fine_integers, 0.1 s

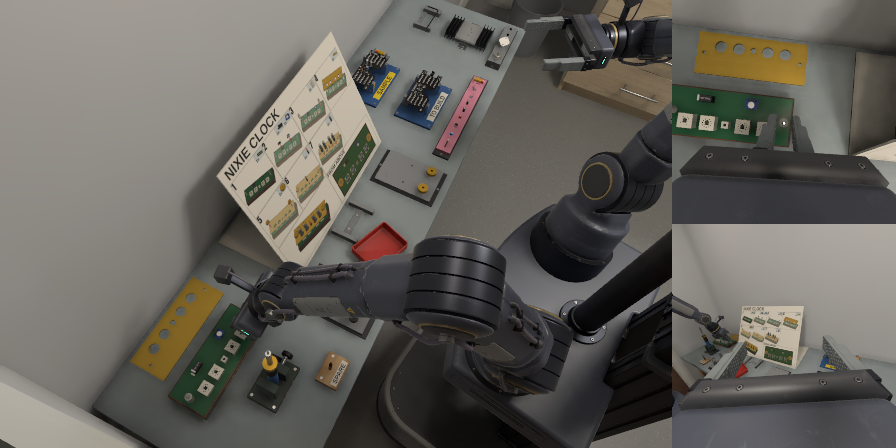R 326 -315 1110, 76 64 -7, 64 -76 -5, 110. L 492 389 849, 43 10 -90, 20 -98 -1, 20. Camera 183 595 1759, 27 -44 -86, -80 -60 5
32566,-31498,111032,-18857,-6409,-17271,11000,49213,38925,84881,-29947,-3039,-6942,2039

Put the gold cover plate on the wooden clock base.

32567,-31513,111025,-18860,-6400,-17285,11000,49218,38925,85302,-29952,-3033,-6932,2639
